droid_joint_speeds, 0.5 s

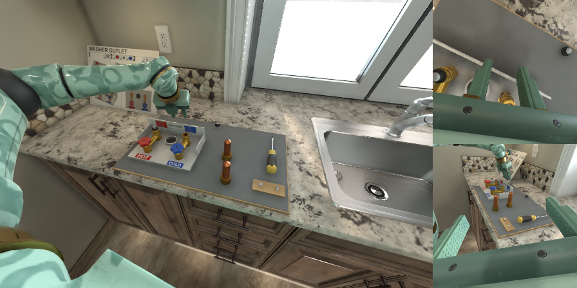R joints 3 40 40 124 -83 101 -91, 340 -293 266, 30 95 -7, 91 -27 31, 110. L joints 105 58 -102 99 -136 85 42, 577 364 124, 43 16 -89, 37 -93 1, 35. Torso joints 347. Base. Camera 139 31 473, 67 27 -69, 38 -93 0

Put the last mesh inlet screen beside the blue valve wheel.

[0.01, 0.00, 0.00, 0.00, 0.00, 0.00, 0.01, 0.00, -0.17, -0.53, 0.04, -0.53, 0.13, -0.45, -0.25, 0.68, -0.003, 0.000, 0.000, 0.000]
